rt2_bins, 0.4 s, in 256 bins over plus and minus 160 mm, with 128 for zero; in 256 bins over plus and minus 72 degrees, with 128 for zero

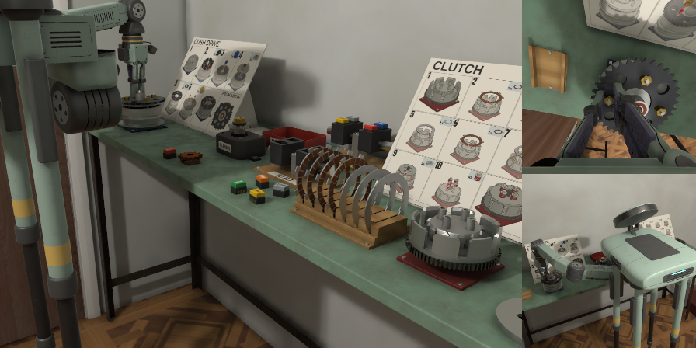R 536 489 107, 0 0 -100, 21 -98 0, 13. Base. Camera -90 -1032 356, 57 76 -31, 81 -59 1

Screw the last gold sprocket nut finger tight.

0 128 126 128 128 129 95 255 128 128 128
